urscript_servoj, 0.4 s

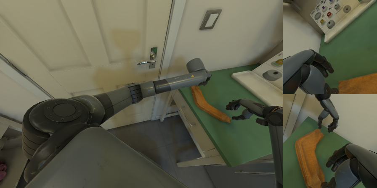R joints 12 37 -4 118 47 -78 0, 570 -254 883, 7 7 -99, 88 46 10, 36, tips 17 20 123, 26 73 125, 6 73 125, -15 73 121. L joints 56 13 -44 69 30 -54 17, 728 -65 877, 22 -3 -98, -79 58 -19, 37, tips 17 -20 123, 26 -73 124, 6 -73 124, -15 -73 121. Torso joints 589. Base. Camera 115 39 1338, 54 32 -78, 52 -86 0
servoj([0.2153, 0.6466, -0.0656, 2.0599, 0.8182, -1.3645, -0.0046]) # right
rq_move(160) # right
set_thumb([0.017, 0.020, 0.123]) # right
set_index([0.026, 0.073, 0.125]) # right
set_middle([0.006, 0.073, 0.125]) # right
set_ring([-0.015, 0.073, 0.121]) # right
servoj([0.9746, 0.2292, -0.7725, 1.2125, 0.5162, -0.9490, 0.2993]) # left
rq_move(158) # left
set_thumb([0.017, -0.020, 0.123]) # left
set_index([0.026, -0.073, 0.124]) # left
set_middle([0.006, -0.073, 0.124]) # left
set_ring([-0.015, -0.073, 0.121]) # left
set_torso([0.589])
set_base([0.000, 0.000, 0.0000])

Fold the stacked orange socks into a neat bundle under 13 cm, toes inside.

servoj([0.2845, 0.7057, 0.0082, 1.8573, 1.2980, -1.3922, -0.5978]) # right
set_thumb([0.017, 0.020, 0.124]) # right
set_middle([0.006, 0.073, 0.124]) # right
servoj([0.5837, 0.2555, -0.7048, 1.4865, -0.1270, -0.6095, 0.6451]) # left
rq_move(157) # left
set_ring([-0.014, -0.073, 0.121]) # left
